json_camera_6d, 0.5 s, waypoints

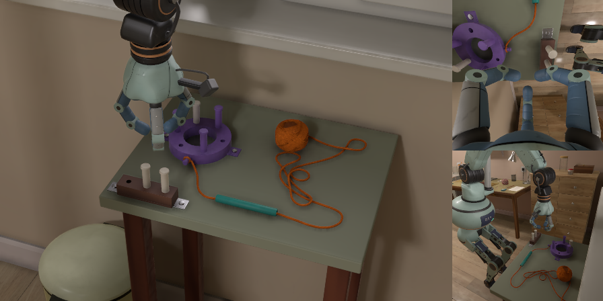R -109 -22 1139, -1 78 63, -79 38 -48, 26, tips 0 -21 132, 18 11 133, -18 10 132. Base. Camera 777, 1 -79 -62
{"arm": {"position": [-0.109, -0.022, 1.139], "rotation": [0.613, 0.498, -0.613, -0.790, 0.379, -0.481], "gripper": 0.026, "thumb": [0.000, -0.021, 0.132], "index": [0.018, 0.011, 0.133], "middle": [-0.018, 0.010, 0.132]}, "base": [0.000, 0.000, 0.000]}

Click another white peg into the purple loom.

{"arm": {"position": [-0.126, 0.034, 1.130], "rotation": [0.613, 0.495, -0.616, -0.790, 0.372, -0.487], "gripper": 0.026, "thumb": [0.000, -0.022, 0.133], "index": [0.018, 0.011, 0.133], "middle": [-0.018, 0.010, 0.132]}, "base": [0.000, 0.000, 0.000]}
